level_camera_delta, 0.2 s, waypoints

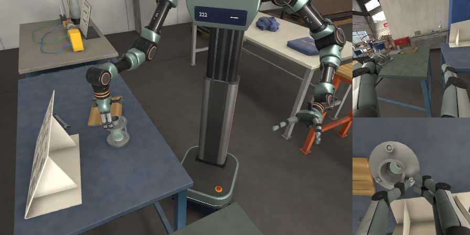R -301 679 855, 0 100 0, 24 0 -97, 4, tips 0 -10 145, 12 12 147, -12 10 146. L 420 561 660, -71 7 -70, -66 28 69, 126, tips 0 75 145, 12 -74 147, -12 -74 147. Base. Camera 808, 0 60 80, 100 0 0

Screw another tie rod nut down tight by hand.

R501493498499476500496t500510496i500489496m500500500 L500500500 B500500500
